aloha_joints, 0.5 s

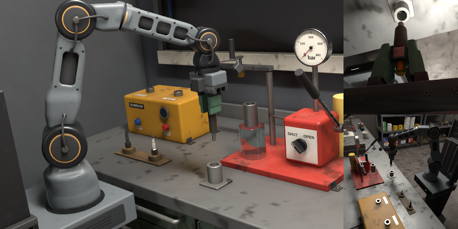R joints 30 8 105 0 67 -24, 410 -202 224, 0 0 -100, -11 -99 0, 22. Torso joints 520. Camera -505 -1030 561, 65 71 -27, 71 -70 -11
[0.523, 0.140, 1.830, -0.002, 1.171, -0.415, 0.24, 0.520]

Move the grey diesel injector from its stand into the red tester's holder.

[0.430, 0.358, 1.323, -0.005, 1.465, -0.052, 0.00, 0.520]
